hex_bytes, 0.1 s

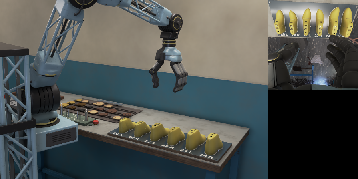R 158 309 1441, 0 100 0, 85 0 -53, 86, tips 0 -56 176, 30 54 178, 0 54 178, -30 54 178. Base. Camera 594, 1 23 97, 100 -3 0

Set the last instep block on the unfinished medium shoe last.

done
